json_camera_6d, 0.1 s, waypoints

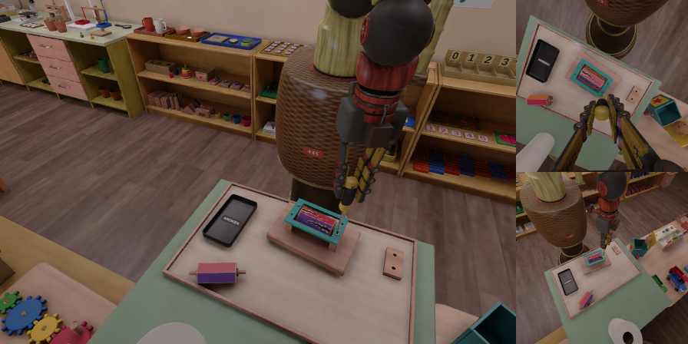R 174 30 548, -1 76 66, 100 -4 6, 24. Camera 1312, 0 -76 -65
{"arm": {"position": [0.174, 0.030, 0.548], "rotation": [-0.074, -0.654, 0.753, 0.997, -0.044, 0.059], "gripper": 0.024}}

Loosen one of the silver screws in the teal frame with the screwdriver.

{"arm": {"position": [0.175, 0.033, 0.548], "rotation": [-0.388, -0.604, 0.696, 0.922, -0.255, 0.292], "gripper": 0.015}}
